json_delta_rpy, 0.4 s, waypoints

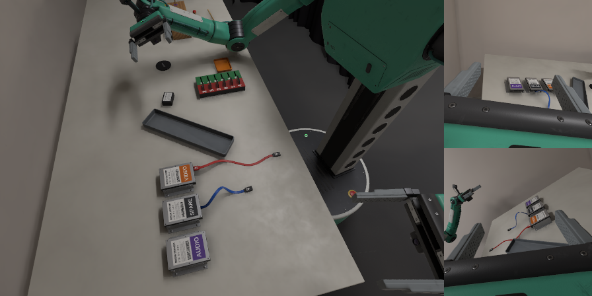R 659 -260 240, 17 98 -7, 90 -18 -39, 110. L 473 422 282, 92 -40 -7, -40 -92 2, 110. Camera 708 424 647, -21 -53 -82, -92 39 -2

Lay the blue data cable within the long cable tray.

{"right": {"position": {"x": -0.3, "y": 0.4, "z": 0.1}}, "left": {"position": {"x": 5.4, "y": -7.9, "z": -4.4}, "rotation": {"roll": -0.4, "pitch": 1.8, "yaw": 1.5}, "grip": 0.93}}
